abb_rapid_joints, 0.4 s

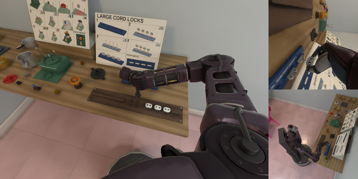R joints 71 52 -101 114 1 -54 30, 551 -168 63, 63 -44 -63, 59 81 3, 19, tips 13 17 104, 13 61 105, 6 37 55, -9 35 49, -18 34 44. Torso joints 639. Base. Head -22 54. Camera 118 -30 550, 54 -22 -81, -38 -93 0
MoveAbsJ [71.1,51.9,-101.1,114.4,1.2,-54.2,29.5], vmax, fine, tool0;
g_MoveTo 19.0;
Set_thumb [12.6,17.4,104.3];
Set_index [12.9,60.9,105.3];
Set_middle [5.5,37.1,54.5];
Set_ring [-8.6,35.3,48.6];
Set_little [-18.0,34.4,43.8];
Set_torso [639.3];
Set_base [0.0,0.0,0.0];
Set_head [-22.3,54.5];

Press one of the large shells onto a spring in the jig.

MoveAbsJ [70.7,50.9,-101.5,113.9,0.6,-56.0,28.9], vmax, fine, tool0;
g_MoveTo 3.7;
Set_thumb [13.1,22.9,103.3];
Set_index [13.5,55.6,104.4];
Set_middle [5.5,37.2,56.8];
Set_ring [-8.6,34.4,50.2];
Set_little [-17.5,34.2,45.2];
